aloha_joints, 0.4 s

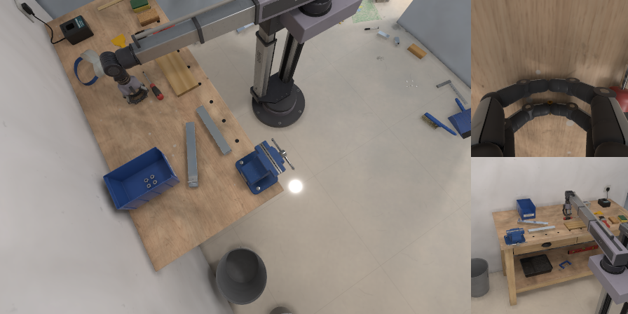R joints 96 228 241 0 -90 166, -56 -944 -3, 0 0 -100, -13 99 0, 0, tips 18 -7 129, 18 5 129, -18 7 130, -18 -7 130. Torso joints 793. Camera 714 -808 948, -26 11 -96, 52 85 -4
[1.683, 0.228, 0.241, 0.002, -1.569, 2.903, 0.00, 0.018, -0.007, 0.129, 0.018, 0.005, 0.129, -0.018, 0.007, 0.130, -0.018, -0.007, 0.130, 0.793]

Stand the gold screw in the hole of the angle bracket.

[1.682, 0.228, 0.242, 0.000, -1.569, 2.903, 0.00, 0.018, -0.006, 0.129, 0.018, 0.002, 0.128, -0.018, 0.003, 0.128, -0.018, -0.003, 0.128, 0.835]
